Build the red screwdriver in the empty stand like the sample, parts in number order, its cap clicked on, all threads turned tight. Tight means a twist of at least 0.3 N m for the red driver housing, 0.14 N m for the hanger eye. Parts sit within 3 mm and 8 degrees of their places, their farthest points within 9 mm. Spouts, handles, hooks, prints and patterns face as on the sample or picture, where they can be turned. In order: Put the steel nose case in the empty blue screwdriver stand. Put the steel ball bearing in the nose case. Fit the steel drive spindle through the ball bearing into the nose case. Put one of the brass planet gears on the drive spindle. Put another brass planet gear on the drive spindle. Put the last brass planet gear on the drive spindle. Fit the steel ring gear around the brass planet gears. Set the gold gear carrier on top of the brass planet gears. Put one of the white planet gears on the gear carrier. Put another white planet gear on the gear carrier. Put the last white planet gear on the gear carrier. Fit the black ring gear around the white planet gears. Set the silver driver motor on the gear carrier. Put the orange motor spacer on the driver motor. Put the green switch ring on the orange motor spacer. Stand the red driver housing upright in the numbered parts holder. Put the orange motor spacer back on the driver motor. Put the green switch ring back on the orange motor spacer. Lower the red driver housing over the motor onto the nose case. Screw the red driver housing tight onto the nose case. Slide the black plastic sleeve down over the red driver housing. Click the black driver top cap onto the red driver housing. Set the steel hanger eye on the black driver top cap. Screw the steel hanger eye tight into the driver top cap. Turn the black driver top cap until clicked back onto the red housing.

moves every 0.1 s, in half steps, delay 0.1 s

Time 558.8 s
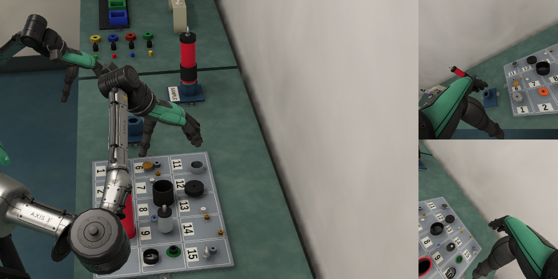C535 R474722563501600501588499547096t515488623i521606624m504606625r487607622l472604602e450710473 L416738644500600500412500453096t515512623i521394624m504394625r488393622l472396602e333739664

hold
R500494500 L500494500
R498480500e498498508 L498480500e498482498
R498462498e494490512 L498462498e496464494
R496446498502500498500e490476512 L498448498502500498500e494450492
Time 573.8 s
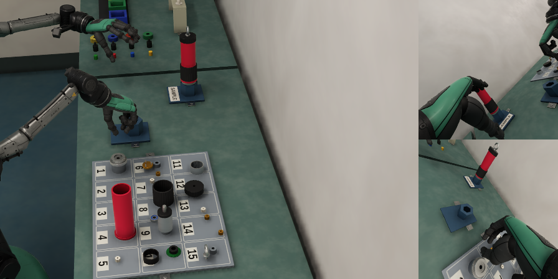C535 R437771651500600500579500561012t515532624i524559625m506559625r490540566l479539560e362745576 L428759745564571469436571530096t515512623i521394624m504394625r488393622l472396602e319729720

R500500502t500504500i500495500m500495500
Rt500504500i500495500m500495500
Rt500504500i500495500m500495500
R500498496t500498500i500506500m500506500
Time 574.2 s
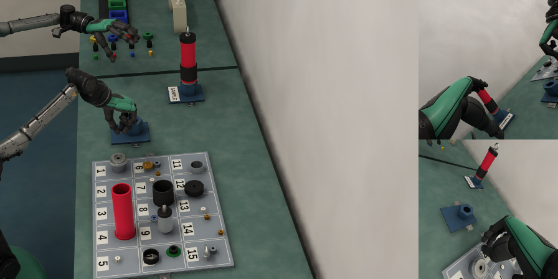C535 R437771651500600500579500561001t515537624i524553626m506552626r490540566l479539560e362745576 L428759745564570469436571530096t515512623i521394624m504394625r488393622l472396602e319728720

R497492484t500491500i500513500m500514500
R495492468t500486500i500518501m500518500
R492514448t500483500i500518500m500518500
R490538438t500482500i500518499m500517500
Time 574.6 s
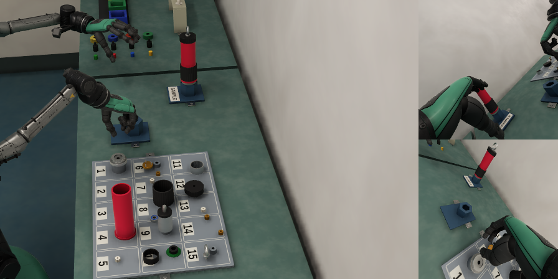C535 R436770647500600500579500561026t515527624i524567626m506568625r490540566l479539560e361745573 L428759745564570469436571530096t515512623i521394624m504394625r488393622l472396602e319728720

R492544454t500487500m500512500
R495536478
R500522494
hold
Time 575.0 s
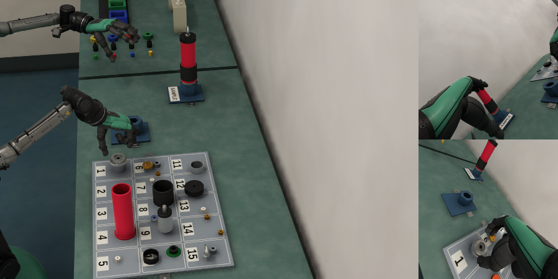C535 R435779639500600500579500561056t515512624i524582625m506582626r490540566l479539560e356744566 L428759745564570469436571530096t515512623i521394624m504394625r488393622l472396602e319728720

hold
hold
hold
hold
hold
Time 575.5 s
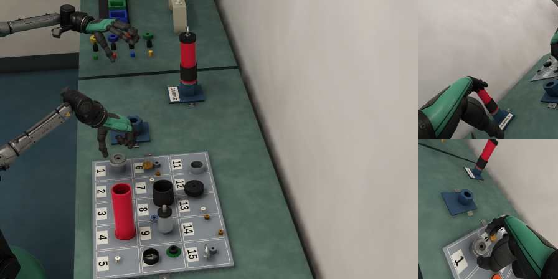C535 R435779639500600500579500561057t515511624i524582625m506582626r490540566l479539560e355744566 L428759745564571469436571530096t515512623i521394624m504394625r488393622l472396602e319728720

R500516500
R500532500502502502500
R500538500
R500530500500500500500
R500518500
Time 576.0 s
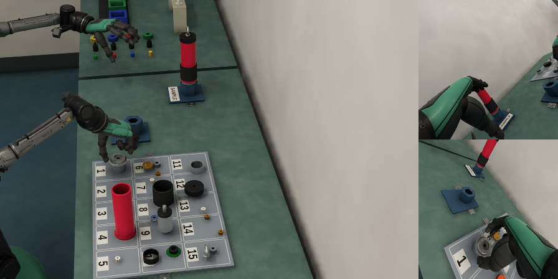C535 R435784639499600501580500561057t515511624i524582625m506582626r490540566l479539560e354745566 L428759745564571469436571530096t515512623i521394624m504394625r488393622l472396602e319729720

R500508500
hold
hold
Rt500504500i500497500m500497500
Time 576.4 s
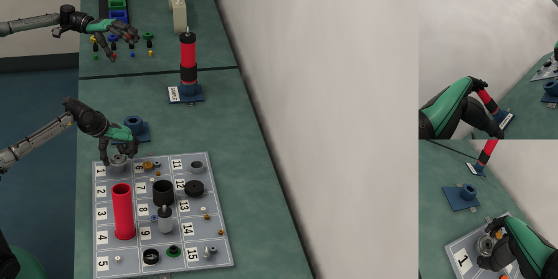C535 R435787639500600500579500561057t515511624i524582625m506582626r490540566l479539560e354745566 L428759745564571469436571530096t515512623i521394624m504394625r488393622l472396602e319728720

Rt500506500i500495500m500495500
Ri500495500m500495500
Rt500504500i500495500m500495500
Rt500504500i500495500m500495500
Rt500499500i500495500m500495500
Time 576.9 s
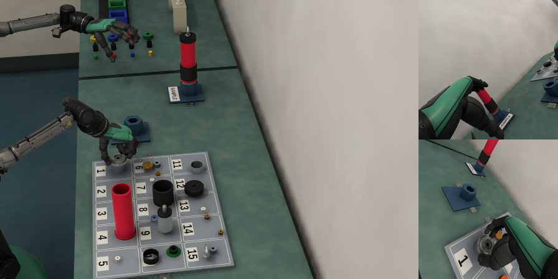C535 R435787639500600500579500561046t515516624i524577625m506577626r490540566l479539560e354745566 L428759745564570469436571530096t515512623i521394624m504394625r488393622l472396602e319728720

Ri500496500m500499500
Ri500496500
Ri500496500
Rt500504500i499499500m500497499
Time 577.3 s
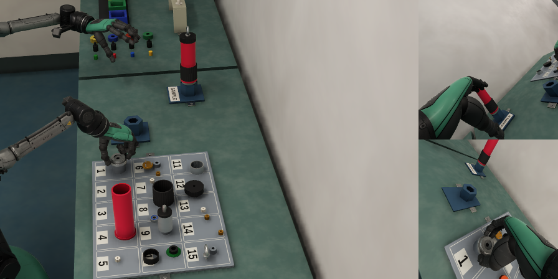C535 R435787639500600500579500561043t515515624i524572625m506574626r490540566l479539560e354745566 L428759745564571469436571530096t515512623i521394624m504394625r488393622l472396602e319728720

Rt500511498i499497499m500494498r500500498l500500498
Rt501517497i499494498m500492497r500500497
Rt501518497i499492498m500492498r500500497l500500497
Ri499491498m500491498r500500497
Rr500500497l501501498
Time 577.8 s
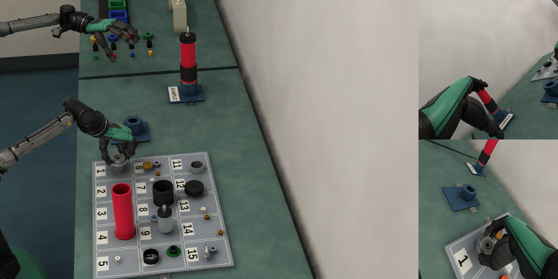C535 R435787639500600500579500561039t515517624i524571625m506572625r490540563l479539557e354745566 L428759745564571469436571530096t515512623i521394624m504394625r488393622l472396602e319728720

Rr500500497l501501498
Rr500500497l500501498
R500496500
R500482500r500501497l500500498
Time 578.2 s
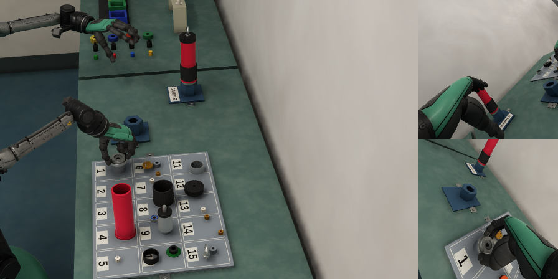C535 R435787639500600500579500561039t515517624i524570625m506572625r490540560l479540554e354745566 L428759745564570469436571530096t515512623i521394624m504394625r488393622l472396602e319728720

R500464500
R500450504t500516497i499492499m500491497l500501498
R503444516t500514497i499493499m500489497r499501499
R508442546l500501499
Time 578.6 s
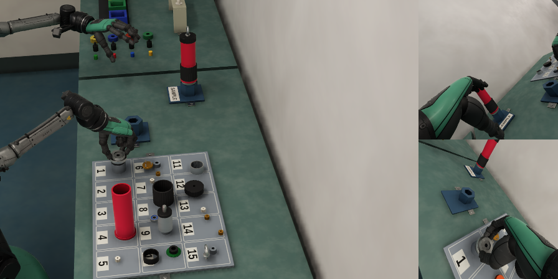C535 R435781639500600500579500561032t515522624i524567624m506571625r490541557l479541552e355744566 L428759745564571469436571530096t515512623i521394624m504394625r488393622l472396602e319729720

R511448580t501515497i499494499r500501499
R514462604t501508499i500496500m500496500r500502499l500500499e562496566
R514476608t499492503i501504502m500503503r500498510l501497508e574488557
R511486570t499494504i501501502m500500503e551488532
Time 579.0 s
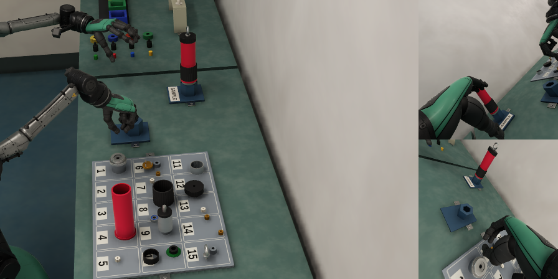C535 R437770653500600500579500561006t516538621i523559624m506559622r490542556l478542551e364745576 L428759745564571469436571530096t515512623i521394624m504394625r488393622l472396602e319728720

Rt499497503i501499502m500498502
R498500500t500503501i500496500m500496500
Rt500506500i500494500m500495500
Rt500506500i500494500m500495500
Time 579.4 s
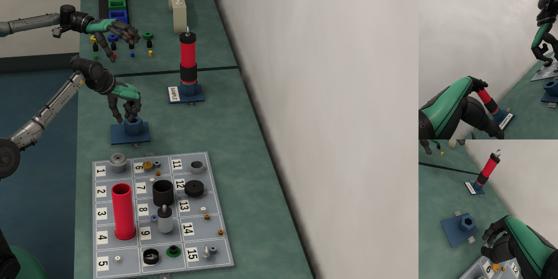C535 R438769662500600500579500561011t515533625i524559626m506558625r490540566l479539559e371743581 L428759745564571469436571530096t515512623i521394624m504394625r488393622l472396602e319728720

Rt500506500i500494500m500495500
R500498496t500496500i500505500m500505500
R497488484t500489500i500514500m500512500
R495486462t500484500i500518500m500517500
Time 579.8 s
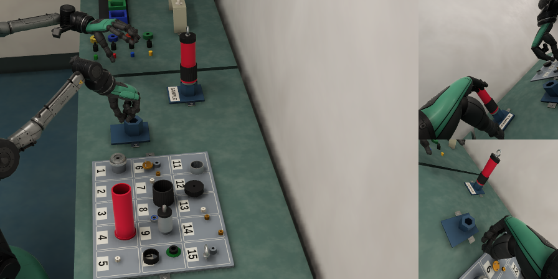C535 R438769662500600500579500561001t515538625i524554626m506554625r490540566l479539559e371743580 L428759745564570469436571530096t515512623i521394624m504394625r488393622l472396602e319728720

R492500434t500482500i500517500m500518500
R489522412t500482500i500516500m500517500
R487540408m500512500
R489548422i500506499
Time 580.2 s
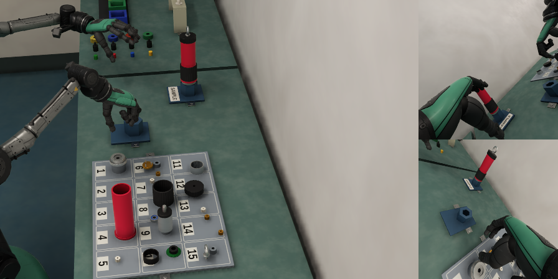C535 R437769650500600500579500561045t515517625i524577626m506577626r490540566l479539559e367743571 L428759745564570469436571530096t515512623i521394624m504394625r488393622l472396602e319728720

R494546452
R497536478
R500520494
hold
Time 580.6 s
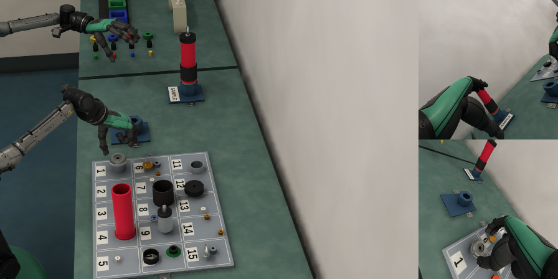C535 R435778639500600500579500561057t515511625i524583625m506583625r490540566l479539559e360742561 L428759745564570469436571530096t515512623i521394624m504394625r488393622l472396602e319728720

R500500500
hold
hold
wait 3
R500516500
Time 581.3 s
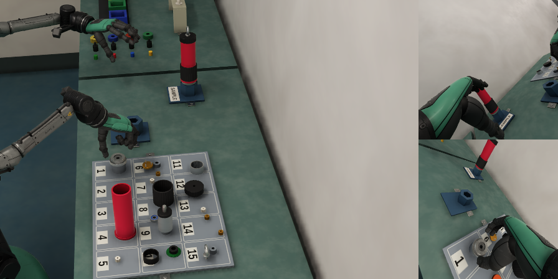C535 R435779639500600500579500561057t515511625i524583625m506583625r490540566l479539559e360742561 L428759745564571469436571530096t515512623i521394624m504394625r488393622l472396602e319728720

R498532502
R498540500
R500532500
R500520500
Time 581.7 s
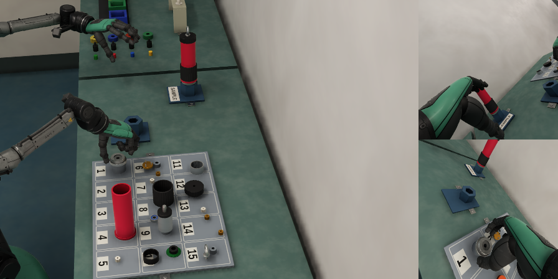C535 R435785639500600500579500561057t515511625i524583625m506583625r490540566l479539559e359742561 L428759745564571469436571530096t515512623i521394624m504394625r488393622l472396602e319728720

hold
R498500500
hold
hold
